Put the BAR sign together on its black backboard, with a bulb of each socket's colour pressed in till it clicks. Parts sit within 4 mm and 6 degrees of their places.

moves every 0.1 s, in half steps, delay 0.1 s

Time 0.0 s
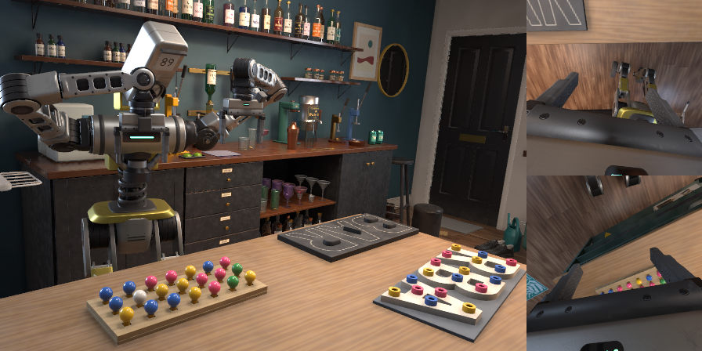C512 R424560539500600500589500545110e356518517 L488548579500600500411500455110e510506646

hold
R500506500 L500506500
R500518500e500518500 L500518500e500518500
R500532500e500534500 L500532500e500534500
R500534500e500536502 L500534500e498538500
R500524500e500526502 L500524500e498526500
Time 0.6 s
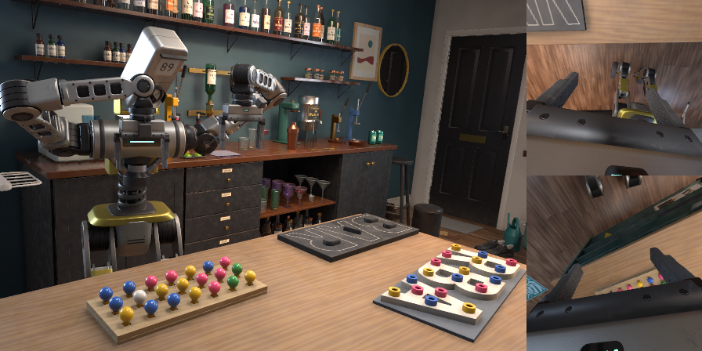C512 R424565539500600500589500545110e356522516 L488553578500600500411500455110e510510646

hold
hold
hold
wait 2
B500500501
B500500504
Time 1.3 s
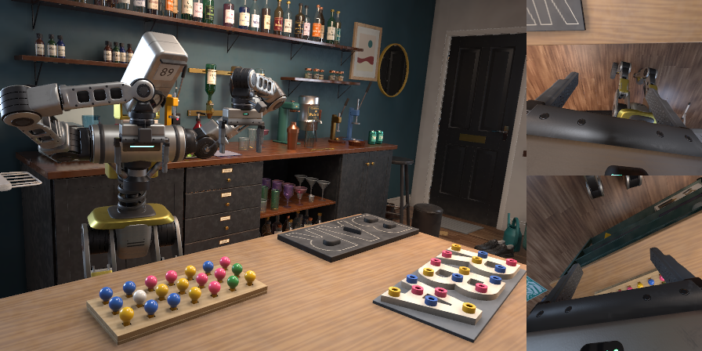C512 R424567539500600500589500545110e356525517 L488555579500600500411500455110e510513646

B500500511
B500500518
B500500525
B500500532
R502500500 B500500538
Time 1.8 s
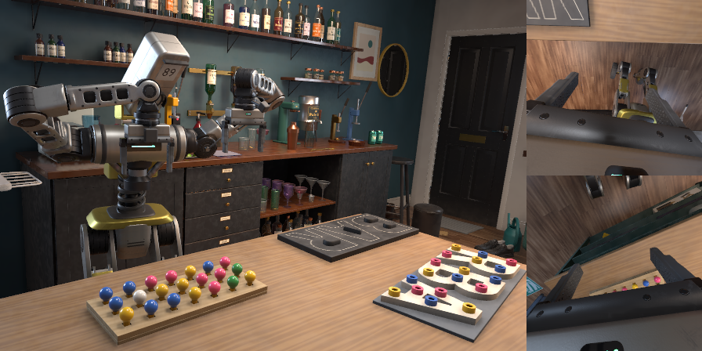C512 R428567541500600500587500549110e362525515 L490555583500600500413500451110e509513652

L500500502 B500500544
B500500550
B500500556
B500500561
B500500565
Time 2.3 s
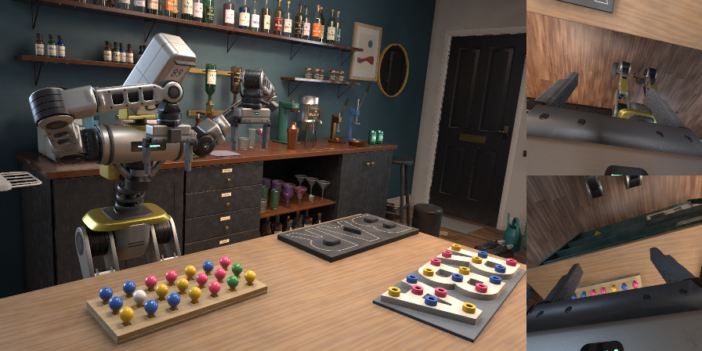C512 R441567548500600500577500564110e381525510 L495555600500600500423500436110e501513671

B500500570
L500500502 B500500573
R500500502 B500500576
B500500579
B500500582
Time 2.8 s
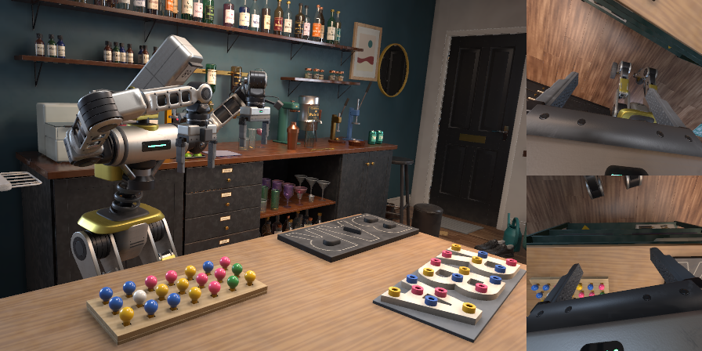C512 R459567562500600500557500582110e411525510 L496555628500600500443500418110e484513698

B500500583
B500500584
L500500500 B500500584
B500500584
B500500583
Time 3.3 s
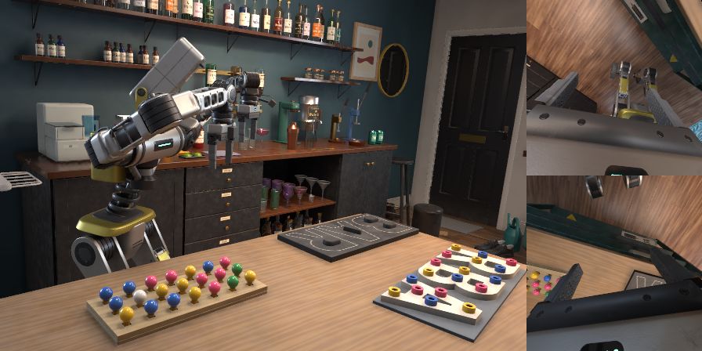C512 R474567585500600500529500596110e444525521 L489555659500600500471500404110e455513721

B500500582
B500500580
B500500577
B500500574
B500500570
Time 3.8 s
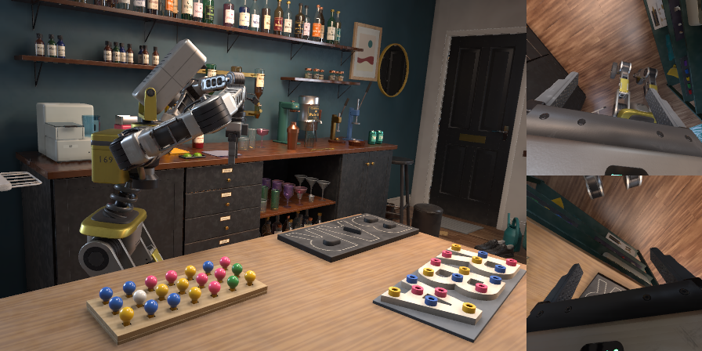C512 R481567611500600500499500600110e472525540 L473555685500600500502500400110e422513735

B500500566
B500500562
B500500558
L502500500 B500500552
B500500546
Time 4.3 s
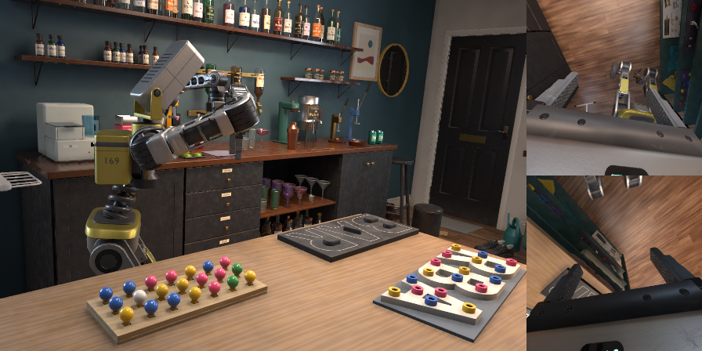C512 R480567632500600500474500597110e489525561 L454555702500600500526500404110e393513737

B500500540
B500500533
R500500498 L500500498 B500500527
R502500498 B500500520
B500500513
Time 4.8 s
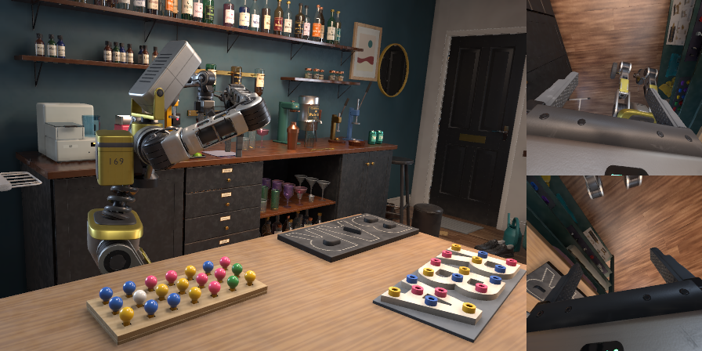C512 R478567644500600500460500592110e497525575 L442555710500600500540500408110e376513736

L502500500 B500500506
B504500502
B512500500
B523500501
B533500502
